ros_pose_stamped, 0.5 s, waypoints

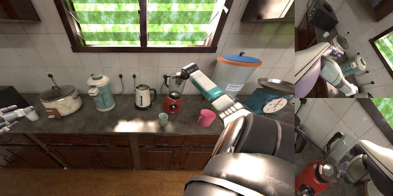R 432 -728 308, 14 -22 -97, 71 -66 25, 14, tips 15 27 121, 21 57 122, 4 54 122, -13 55 119, -27 66 108. L 546 64 458, 41 -90 -13, -87 -43 25, 93, tips 15 10 122, 21 -103 119, 4 -105 123, -13 -106 119, -28 -102 98. Camera 94 -62 669, 59 -57 -58, -70 -72 0
right_pose: {position: {x: 0.4319, y: -0.7275, z: 0.3079}, orientation: {x: 0.911, y: 0.392, z: 0.020, w: 0.128}}
right_gripper: {position: 0.0137}
right_thumb: {thumb_x: 0.0155, thumb_y: 0.0271, thumb_z: 0.1210}
right_index: {index_x: 0.0208, index_y: 0.0573, index_z: 0.1217}
right_middle: {middle_x: 0.0043, middle_y: 0.0543, middle_z: 0.1224}
right_ring: {ring_x: -0.0127, ring_y: 0.0549, ring_z: 0.1189}
right_little: {little_x: -0.0273, little_y: 0.0656, little_z: 0.1079}
left_pose: {position: {x: 0.5456, y: 0.0637, z: 0.4582}, orientation: {x: 0.680, y: -0.321, z: 0.504, w: 0.425}}
left_gripper: {position: 0.0931}
left_thumb: {thumb_x: 0.0150, thumb_y: 0.0098, thumb_z: 0.1220}
left_index: {index_x: 0.0213, index_y: -0.1034, index_z: 0.1191}
left_middle: {middle_x: 0.0039, middle_y: -0.1049, middle_z: 0.1229}
left_ring: {ring_x: -0.0126, ring_y: -0.1056, ring_z: 0.1194}
left_little: {little_x: -0.0284, little_y: -0.1015, little_z: 0.0984}

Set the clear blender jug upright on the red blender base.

right_pose: {position: {x: 0.4304, y: -0.7267, z: 0.3624}, orientation: {x: 0.911, y: 0.392, z: 0.020, w: 0.127}}
right_gripper: {position: 0.0545}
right_thumb: {thumb_x: 0.0152, thumb_y: 0.0084, thumb_z: 0.1219}
right_index: {index_x: 0.0208, index_y: 0.0813, index_z: 0.1226}
right_middle: {middle_x: 0.0043, middle_y: 0.0821, middle_z: 0.1227}
right_ring: {ring_x: -0.0127, ring_y: 0.0820, ring_z: 0.1191}
right_little: {little_x: -0.0273, little_y: 0.0857, little_z: 0.1056}
left_pose: {position: {x: 0.5456, y: 0.0637, z: 0.4583}, orientation: {x: 0.680, y: -0.322, z: 0.504, w: 0.425}}
